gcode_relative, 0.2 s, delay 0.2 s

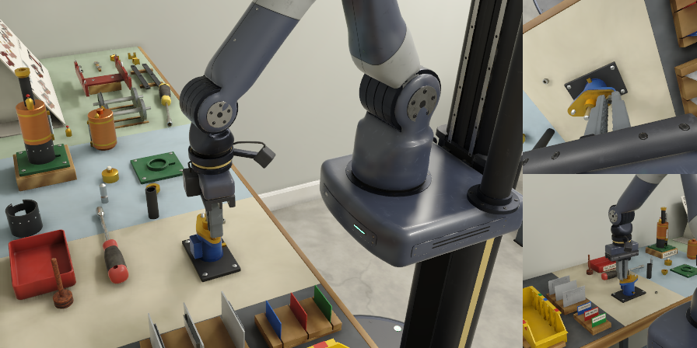R 429 33 951, 0 -1 -100, 13 99 -1, 9. Base. Camera 667 758 1519, -35 -78 -52, -91 40 0

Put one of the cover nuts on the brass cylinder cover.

G91 G1 X0.0 Y0.0 Z0.0 A0.0 B-0.1 C-5.5 S0.0
